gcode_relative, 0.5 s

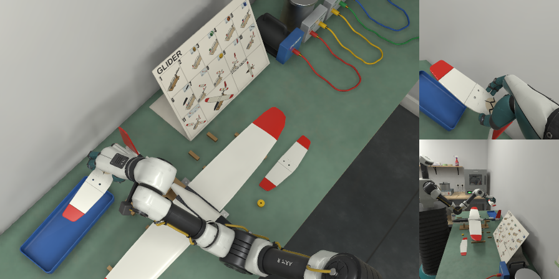R 641 -308 243, 33 -6 -94, 93 -17 33, 51, tips 15 14 124, 24 81 125, 7 80 125, -10 43 56, -22 42 51. Base. Camera 268 60 1441, 11 -41 -90, -95 -32 3

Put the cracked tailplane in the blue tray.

G91 G1 X-0.5 Y0.0 Z0.4 A0.0 B0.2 C0.0 S36.5
M100 (base) 26.0 18.2 7.6
